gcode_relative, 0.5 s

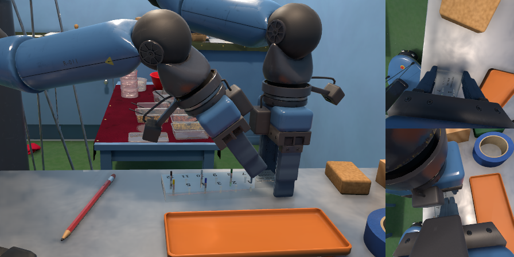R 636 -26 49, 45 42 -79, 69 -72 0, 2. L 655 19 15, 0 0 -100, 69 -72 0, 60. Camera 835 -508 276, -51 80 -32, 83 55 4

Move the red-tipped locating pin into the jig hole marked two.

T1 G91 G1 X-16.0 Y-14.5 Z0.1 A0.0 B0.0 C0.0 S0.0
T2 G91 G1 X0.0 Y0.0 Z0.0 A0.0 B0.0 C0.0 S49.8
